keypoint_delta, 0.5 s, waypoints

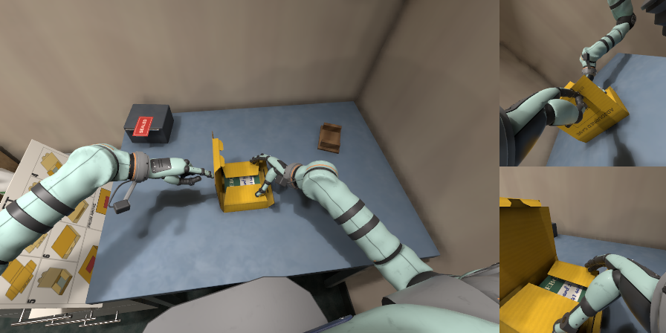R 31 569 358, -68 73 -7, -12 -1 99, 81, tips 14 -16 100, 17 95 101, 4 95 102. L -127 501 299, 36 92 13, -87 38 -31, 0, tips 27 -66 79, 25 -93 102, 5 -34 54. Base. Head -17 50. Camera 1390, 2 82 57, 100 -3 0

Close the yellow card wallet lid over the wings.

R500501500500500500501501500t499500500i500500500m499500500 L589499514480506493481509493t500500500i500498499m500500500 B500500500 E501500
